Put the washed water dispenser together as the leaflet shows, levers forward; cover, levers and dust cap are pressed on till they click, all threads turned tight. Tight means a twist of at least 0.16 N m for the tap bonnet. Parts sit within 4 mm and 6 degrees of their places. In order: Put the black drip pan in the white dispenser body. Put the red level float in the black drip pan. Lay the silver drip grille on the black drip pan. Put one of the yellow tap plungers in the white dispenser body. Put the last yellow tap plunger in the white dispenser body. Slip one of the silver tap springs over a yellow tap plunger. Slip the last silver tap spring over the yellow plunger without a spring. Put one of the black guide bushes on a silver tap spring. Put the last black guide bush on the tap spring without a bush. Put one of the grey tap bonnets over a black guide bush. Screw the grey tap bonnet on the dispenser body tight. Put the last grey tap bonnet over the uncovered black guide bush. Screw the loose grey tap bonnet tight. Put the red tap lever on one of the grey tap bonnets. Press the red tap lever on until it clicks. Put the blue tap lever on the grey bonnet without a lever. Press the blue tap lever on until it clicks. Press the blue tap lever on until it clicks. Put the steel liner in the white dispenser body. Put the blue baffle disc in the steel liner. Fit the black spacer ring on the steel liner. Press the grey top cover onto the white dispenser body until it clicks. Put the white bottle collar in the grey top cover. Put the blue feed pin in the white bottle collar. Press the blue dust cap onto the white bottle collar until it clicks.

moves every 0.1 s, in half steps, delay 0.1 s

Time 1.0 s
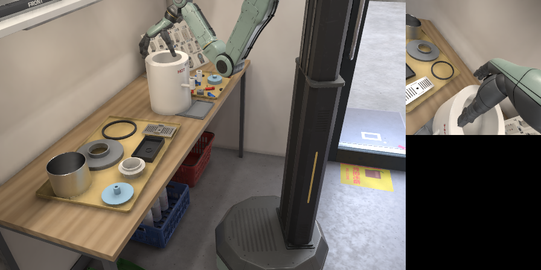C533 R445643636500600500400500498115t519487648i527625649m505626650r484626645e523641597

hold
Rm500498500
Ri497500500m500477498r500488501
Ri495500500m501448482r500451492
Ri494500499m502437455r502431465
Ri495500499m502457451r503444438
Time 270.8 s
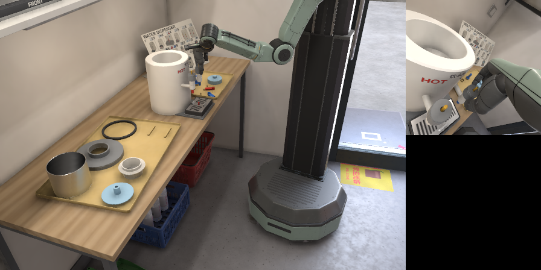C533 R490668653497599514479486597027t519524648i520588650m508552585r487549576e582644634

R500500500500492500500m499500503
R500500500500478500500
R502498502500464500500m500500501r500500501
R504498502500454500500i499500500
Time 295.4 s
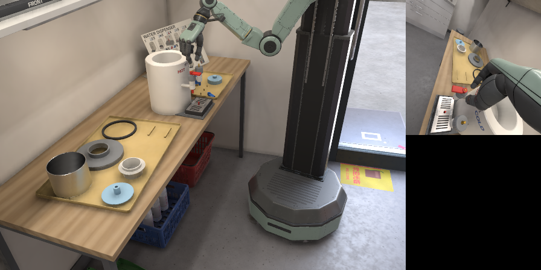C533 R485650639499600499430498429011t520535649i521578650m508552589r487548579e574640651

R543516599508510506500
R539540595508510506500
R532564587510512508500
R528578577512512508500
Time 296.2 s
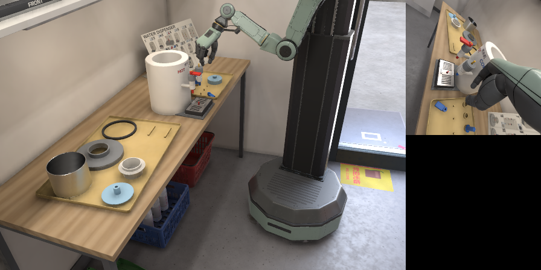C533 R499672676488599513419498441012t520534649i521578650m508552590r487548579e598648654

R509608522510510506500
R506604514510508506500
R504588506508506506500
R502566502
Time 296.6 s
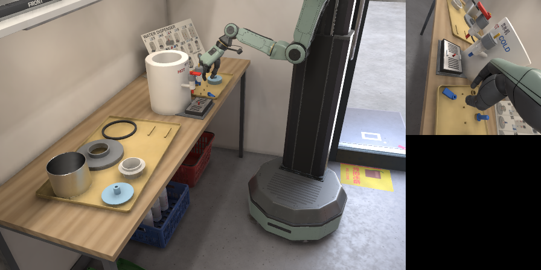C533 R501696682486597520415499447012t520534649i521578650m508552590r487548579e607650649

R500548500
R500534498
R500518498
hold
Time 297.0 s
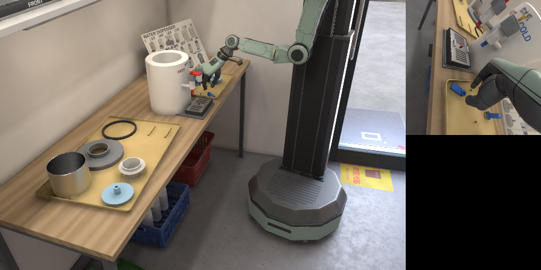C533 R501707682485596522414498449012t520534649i521578650m508552590r487548579e609651648

hold
hold
hold
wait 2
R500508500502510500500
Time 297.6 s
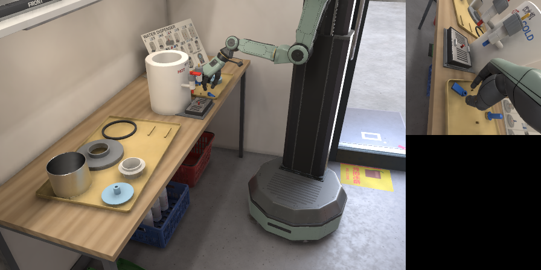C533 R501708682485596522414498448012t520534649i521578650m508552590r487548579e609651648

R498518500502518500500
R500522498500514500500
R500524498500508502500
R500522500
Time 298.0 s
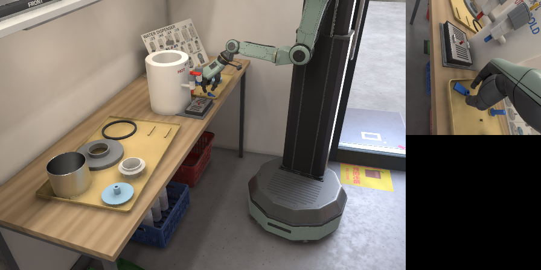C533 R501712682487596524410499457012t520534649i521578650m508552590r487548579e610651647

R500516500
R500508500
hold
hold
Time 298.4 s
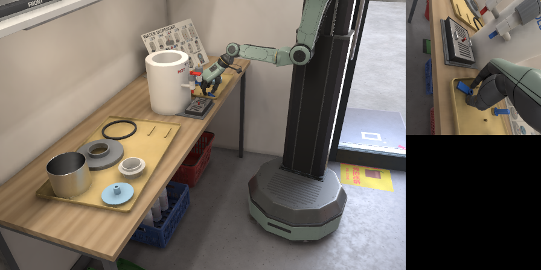C533 R501715682487596525409498458012t520534649i521578650m508552590r487548579e611651647

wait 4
Rt500504500i500496500
Rt499505500i500494500
Rt500505500i501494500
Rt500505500i501494500
Rt500502499i500497499
